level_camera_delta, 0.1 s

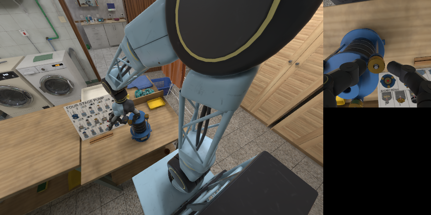R -206 556 404, 1 100 0, -96 1 -28, 33, tips 0 -30 176, 30 116 164, 0 27 178, -30 115 165. Base. Camera 1631, 0 73 68, 100 0 0

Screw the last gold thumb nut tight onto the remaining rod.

R500499500499455500501t500500500i500508494m500500500r500508493
